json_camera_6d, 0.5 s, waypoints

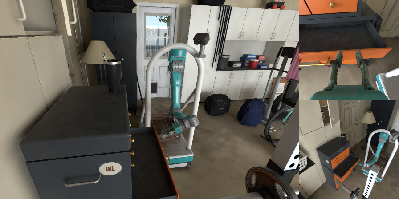R 100 250 1101, -91 41 4, -14 -40 91, 38. Camera 1540, 2 -91 -40
{"arm": {"position": [0.100, 0.250, 1.101], "rotation": [-0.384, -0.821, -0.423, -0.141, -0.400, 0.905], "gripper": 0.038}}

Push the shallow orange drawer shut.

{"arm": {"position": [0.093, 0.308, 1.132], "rotation": [-0.395, -0.810, -0.433, -0.164, -0.402, 0.901], "gripper": 0.038}}
